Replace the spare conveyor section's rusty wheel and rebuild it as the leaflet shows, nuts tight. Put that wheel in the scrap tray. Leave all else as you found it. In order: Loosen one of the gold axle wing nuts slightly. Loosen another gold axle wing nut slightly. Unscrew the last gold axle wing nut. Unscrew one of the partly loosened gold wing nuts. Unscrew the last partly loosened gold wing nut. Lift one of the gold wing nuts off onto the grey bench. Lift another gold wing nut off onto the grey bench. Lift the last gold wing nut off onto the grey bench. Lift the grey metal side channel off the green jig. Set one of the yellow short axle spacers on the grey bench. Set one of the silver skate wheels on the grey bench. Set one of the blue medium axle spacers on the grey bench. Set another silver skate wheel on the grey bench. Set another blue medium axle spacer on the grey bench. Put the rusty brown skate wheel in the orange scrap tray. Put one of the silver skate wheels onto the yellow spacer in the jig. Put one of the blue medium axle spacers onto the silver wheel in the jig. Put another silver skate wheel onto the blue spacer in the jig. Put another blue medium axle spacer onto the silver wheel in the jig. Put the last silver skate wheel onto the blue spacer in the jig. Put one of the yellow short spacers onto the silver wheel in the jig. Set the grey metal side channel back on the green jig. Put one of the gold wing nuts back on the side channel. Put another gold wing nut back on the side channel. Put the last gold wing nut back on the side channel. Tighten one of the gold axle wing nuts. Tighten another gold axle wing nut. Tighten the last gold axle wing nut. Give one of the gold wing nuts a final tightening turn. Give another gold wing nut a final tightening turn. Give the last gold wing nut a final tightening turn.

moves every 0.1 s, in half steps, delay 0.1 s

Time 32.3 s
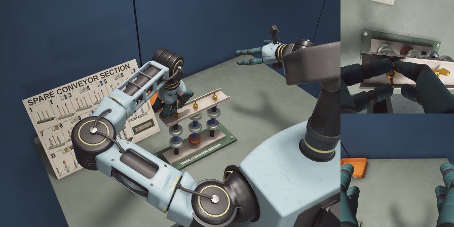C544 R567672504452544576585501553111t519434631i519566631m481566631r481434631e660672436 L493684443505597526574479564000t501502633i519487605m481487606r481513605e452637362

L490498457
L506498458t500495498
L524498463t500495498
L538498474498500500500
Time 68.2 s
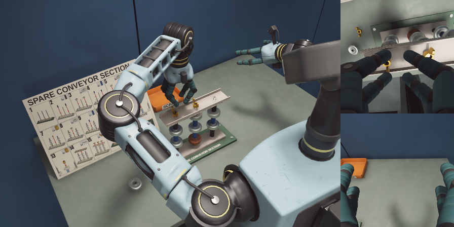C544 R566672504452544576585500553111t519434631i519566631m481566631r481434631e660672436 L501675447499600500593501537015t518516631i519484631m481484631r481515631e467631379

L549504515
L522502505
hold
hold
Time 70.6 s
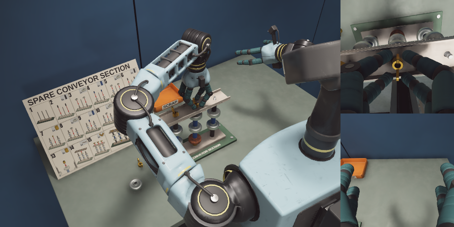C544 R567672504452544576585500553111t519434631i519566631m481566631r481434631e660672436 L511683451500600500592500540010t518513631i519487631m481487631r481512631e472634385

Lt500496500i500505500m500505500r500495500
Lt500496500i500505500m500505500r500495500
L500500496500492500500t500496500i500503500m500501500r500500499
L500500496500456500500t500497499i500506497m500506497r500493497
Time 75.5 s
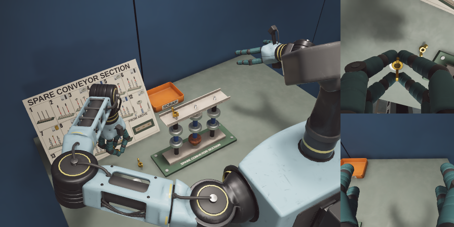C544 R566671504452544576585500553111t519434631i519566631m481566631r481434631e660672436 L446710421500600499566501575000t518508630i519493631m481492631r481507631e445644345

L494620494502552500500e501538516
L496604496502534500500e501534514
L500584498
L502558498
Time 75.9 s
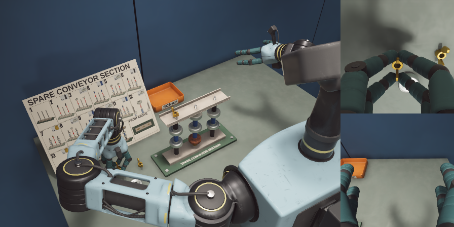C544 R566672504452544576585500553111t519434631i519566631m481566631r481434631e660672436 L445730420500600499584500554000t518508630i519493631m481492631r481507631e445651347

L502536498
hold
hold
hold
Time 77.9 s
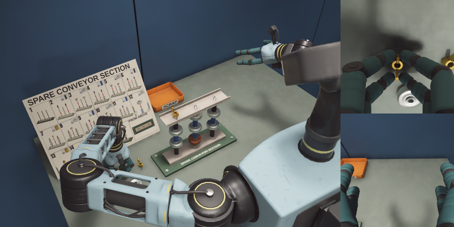C544 R566671504452544576585500553111t519434631i519566631m481566631r481434631e660672436 L445737421500600500585500553005t518511631i519490631m481489631r481510631e446654349

Li500498500
hold
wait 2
L500474498
L502446498
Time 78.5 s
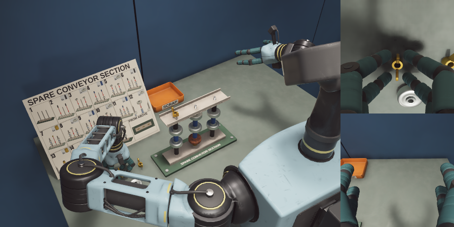C544 R566671504452544576585500553111t519434631i519566631m481566631r481434631e660672436 L445737421500600500585500553015t518516632i519485631m481484631r481516631e446654349

L504408500502504500500
L506386500500506500500
L510370503500510500500
L512366503498510500500
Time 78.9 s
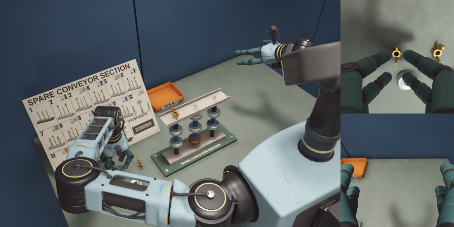C544 R566671504452544576585500553111t519434631i519566631m481566631r481434631e660672436 L446724421500600501586500552015t518516632i519485631m481484631r481516631e445650346

L514364503498512500500
L514364503498512500500e508450508
L516366503498514500500
L520368505500514500500
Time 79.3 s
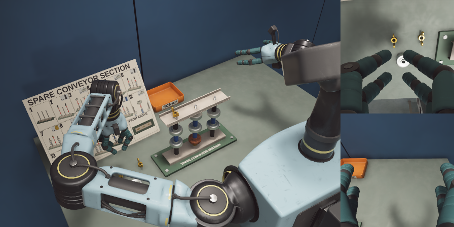C544 R566671504452544576585500553111t519434631i519566631m481566631r481434631e660672436 L448700422500600501589500546015t518516632i519485631m481484631r481516631e445643344

L537380512498512500500
L561398522498510500500
L586430533498506500500
L606462540
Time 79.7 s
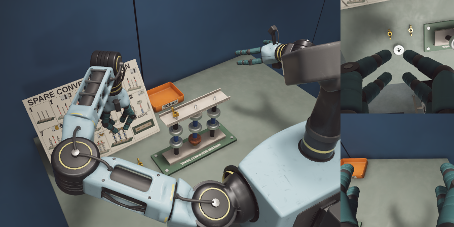C544 R566671504452544576585500553111t519434631i519566631m481566631r481434631e660672436 L453679424500600500592500539015t518516632i519485631m481484631r481516631e448635348

L618486543
L624502545e534482568
L626506545e540482570
L624508545e546484571
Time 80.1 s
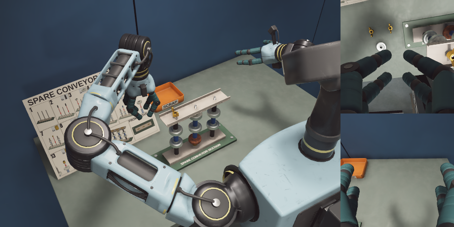C544 R566672504452544576585500553111t519434631i519566631m481566631r481434631e660672436 L473674432499600500593501538015t518516632i519485631m481484631r481516631e453631359

L606506538
L584506529
L549502517
hold
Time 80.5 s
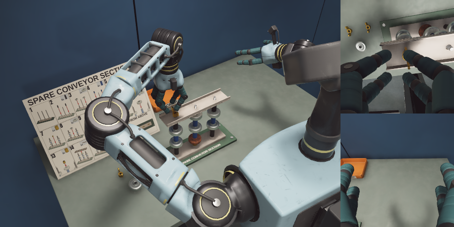C544 R567672504452544576585500553111t519434631i519566631m481566631r481434631e660672436 L491676439499600499593501538015t518516632i519485631m481484631r481516631e460629370

L504500498
hold
hold
hold
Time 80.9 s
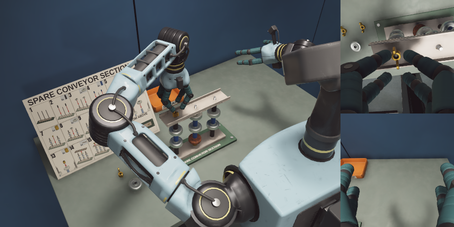C544 R566671504452544576585500553111t519434631i519566631m481566631r481434631e660672436 L495676440500600500592500538015t518516632i519485631m481484631r481516631e461629372

hold
hold
L498500496
hold
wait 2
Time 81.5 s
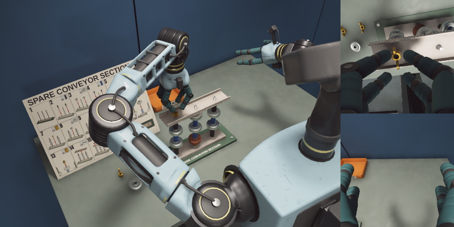C544 R566672504452544576585500553111t519434631i519566631m481566631r481434631e660672436 L495676440500600500593500538015t518516632i519485631m481484631r481516631e461629371

L498504498500488500500
L498508498500476500500
L498518496502468500500
L498524496502470500500
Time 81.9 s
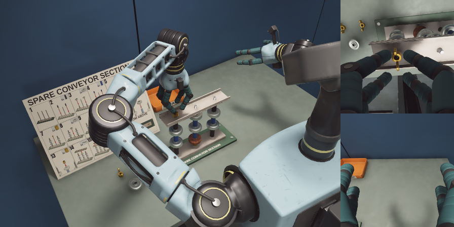C544 R566672504452544576585500553111t519434631i519566631m481566631r481434631e660672436 L495677440500600500589500546015t518516632i519485631m481484631r481516631e461629372

L498530496500480500500
L500530498
L500522496
hold
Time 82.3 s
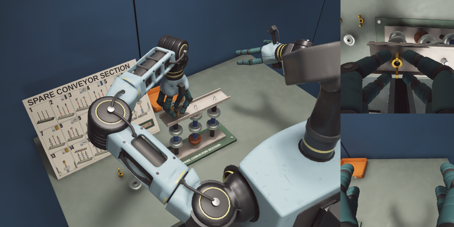C544 R566672504452544576585500553111t519434631i519566631m481566631r481434631e660672436 L495682440500600500583500556015t518516632i519485631m481484631r481516631e460631371

hold
hold
L500498498t500494500i500505500m500506500r500494500
hold
Lt500494500i500505500r500494500
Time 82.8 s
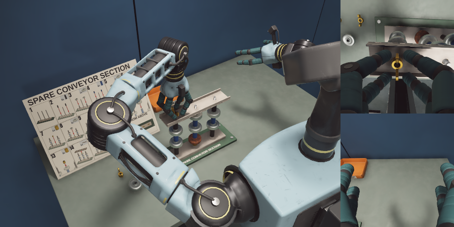C544 R566671504452544576585500553111t519434631i519566631m481566631r481434631e660672436 L495683440500600500583500556013t518515632i519485631m481485631r481515631e460631371

Lt500493500i500505500m500506500r500494500
L500500496502494500500i500505500m500506500r500494500
L500500498502460500500t500498500i500505500m500501500r500495500
L498500498500422500500t500496497i500505497m500506497r500495497
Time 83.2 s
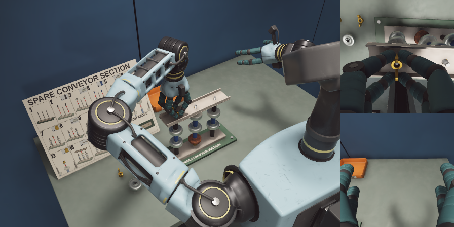C544 R566672504452544576585500553111t519434631i519566631m481566631r481434631e660672436 L495683440500600500583500556001t518508632i519490632m481491632r481508632e460631371

L498500498500394500500t500491495i500511494m500512493r500490494e506486500
L500500498500384500500t500487493i500515491m500519490r500485491
L500498496500382500500
L500498496500382500500i500515493m500517492
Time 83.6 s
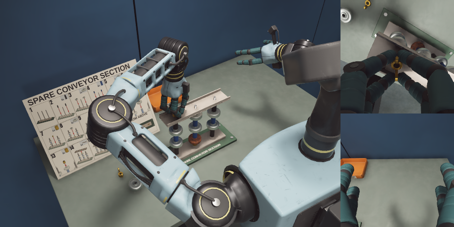C544 R566672504452544576585500553111t519434631i519566631m481566631r481434631e660672436 L495683440500600500549500587000t518507631i519492631m481491631r481507631e461629371

L500496496500382500500t500489495
L500496496500384500500e508482500
L500496496500384500500
L500498496500382500500
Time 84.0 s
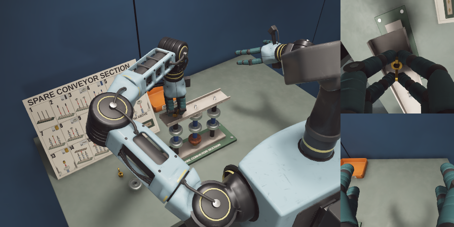C544 R566672504452544576585500553111t519434631i519566631m481566631r481434631e660672436 L495683440500600500471500596000t518507631i519492631m481492631r481507631e461627371

L500496496500382500500
L500498498500390500500
L500494498500422500500
L500492498
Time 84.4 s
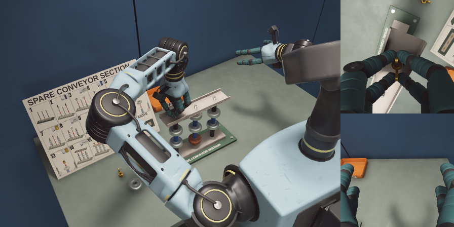C544 R566672504452544576585500553111t519434631i519566631m481566631r481434631e660672436 L495683440500600500416500554000t518507631i519492631m481492631r481507631e462624370

L500488496
L500488496
hold
hold
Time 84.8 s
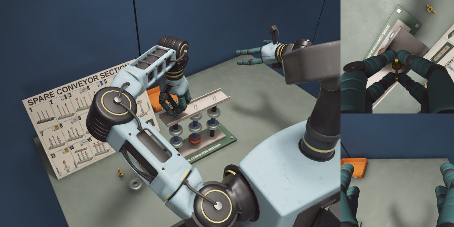C544 R567672504452544576585500553111t519434631i519566631m481566631r481434631e660672436 L495681440500600500408500539000t518506631i519492631m481492631r481507631e463623370

L500498498
hold
hold
L496482496
L490468493500502500500
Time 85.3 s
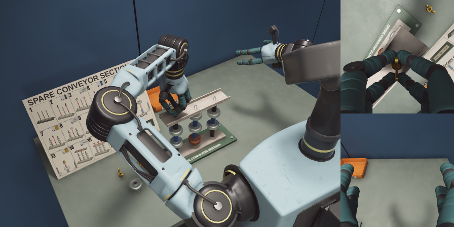C544 R566672504452544576585500553111t519434631i519566631m481566631r481434631e660672436 L495681440500600500408500539000t518506631i519492631m481492631r481507631e463623370

L475466487500512500500
L457478478500524500500
L426488464500542500500e467506454
L401494452500554500500
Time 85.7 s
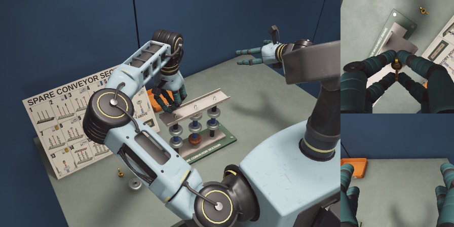C544 R567672504452544576585501553111t519434631i519566631m481566631r481434631e660672436 L491676439500600500410500545000t518506631i519492631m481492631r481507631e462622367

L385496443500564500500
L379498441500566500500
L377498441500566502500
L379498443500566502500
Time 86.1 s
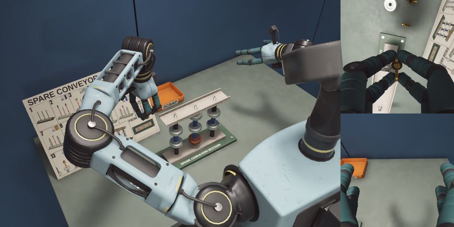C544 R566671504452544576585500553111t519434631i519566631m481566631r481434631e660672436 L470675429501600501436500576000t518506631i519492631m481492631r481507631e453625355

L379498443500566502500
L379498443500568502500e481522447
L383502445500570502500e485522453
L391510448500572502500e488520461
